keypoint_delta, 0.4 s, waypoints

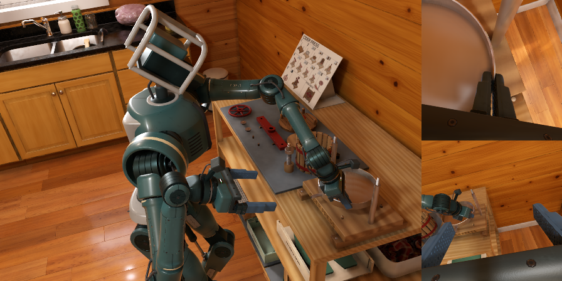R 57 608 683, 92 31 24, 25 0 -97, 110. L 361 915 926, 48 87 -12, -29 2 -96, 5. Base. Camera 1047, -6 55 83, 99 10 0

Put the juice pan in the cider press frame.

R500500500499499500499499500 L515518503502501507499500499
